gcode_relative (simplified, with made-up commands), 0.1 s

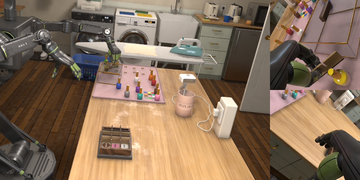R 387 -312 1057, 0 0 -100, 99 15 0, 96, tips 15 -12 123, 21 106 124, 4 106 125, -13 107 122, -28 104 102. L 590 371 910, 3 -4 -100, -60 79 -5, 0, tips 15 -40 124, 24 -56 125, 7 -53 125, -9 -40 61, -21 -40 55. Base. Camera 644 -1650 1626, 6 91 -41, 99 -2 11

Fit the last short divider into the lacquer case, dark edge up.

T2 M100 (ring) 0.1 0.1 -1.4
T2 M100 (little) -0.3 -1.0 -1.8
